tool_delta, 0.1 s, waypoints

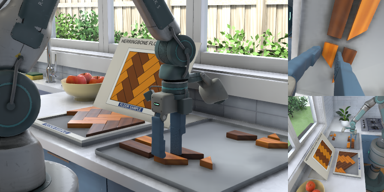R 73 347 1030, 0 100 0, 75 0 66, 44. Base. Camera 379, 0 20 98, 100 1 0

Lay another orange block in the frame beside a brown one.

R499499513500500500500 B501499500
